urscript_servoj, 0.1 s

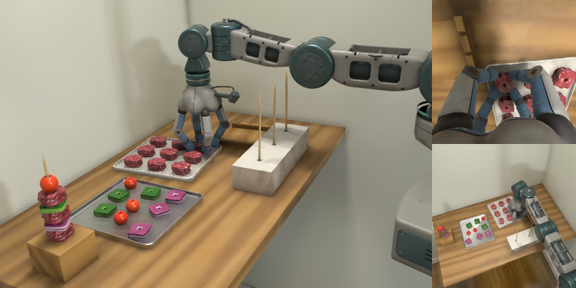R joints 35 -54 81 9 -15 90 -28, 707 106 27, 0 0 -100, 46 89 0, 41, tips 0 -29 158, 29 0 158, 0 31 158, -28 0 158. Torso joints 513. Base. Camera -133 828 507, 68 -62 -40, -69 -72 -5
servoj([0.6067, -0.9450, 1.4126, 0.1567, -0.2685, 1.5736, -0.4900])
rq_move(190)
set_thumb([0.000, -0.029, 0.158])
set_index([0.029, 0.000, 0.158])
set_middle([0.000, 0.031, 0.158])
set_ring([-0.028, 0.000, 0.158])
set_torso([0.513])
set_base([0.000, 0.000, 0.0000])

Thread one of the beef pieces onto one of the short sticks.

servoj([0.6346, -0.9827, 1.3353, 0.2322, -0.2686, 1.5749, -0.4758])
rq_move(216)
set_thumb([0.000, -0.023, 0.155])
set_index([0.022, 0.000, 0.155])
set_middle([0.000, 0.023, 0.155])
set_ring([-0.022, 0.000, 0.155])
set_base([0.000, 0.000, -0.0001])
